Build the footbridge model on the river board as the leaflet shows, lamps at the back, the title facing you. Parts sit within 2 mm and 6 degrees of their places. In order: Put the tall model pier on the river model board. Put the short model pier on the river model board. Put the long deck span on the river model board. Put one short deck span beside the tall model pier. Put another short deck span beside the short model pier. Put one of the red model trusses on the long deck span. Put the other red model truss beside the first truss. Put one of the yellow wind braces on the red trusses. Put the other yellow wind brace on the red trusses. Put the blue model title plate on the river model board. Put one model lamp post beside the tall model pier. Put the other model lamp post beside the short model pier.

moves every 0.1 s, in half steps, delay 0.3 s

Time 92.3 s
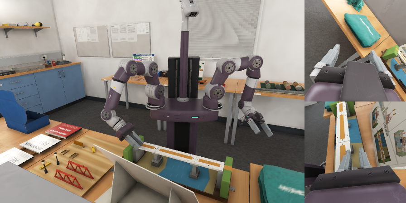C520 R480633447571559462453500412025e466542499 L654638476511542410411464473094e649545529

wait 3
B500494500
B500483501
B500471501
B500460501
B500450502
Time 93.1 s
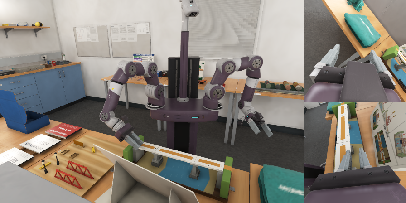C520 R480633447573557462454500411025e464544498 L654639476511542410411464473094e648545529

B500443502
B500439502
R502498501 B500435502
B500434503
B500436503
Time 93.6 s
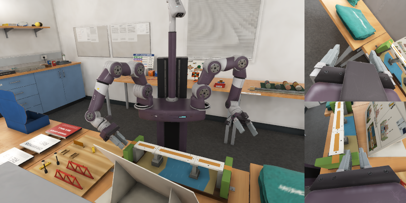C520 R461633449573557463455500411025e441544501 L634638479511542410411464473094e626545532

B500440502
B500447501
B500455501
B500465502
B500476501
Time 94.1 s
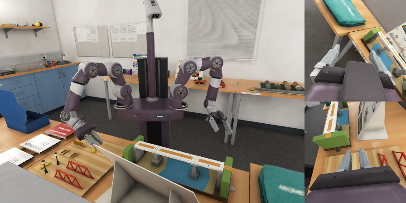C520 R424633453573557463455500410025e408544504 L597638484512542410411465472094e592545537

B500488500
hold
hold
hold
hold
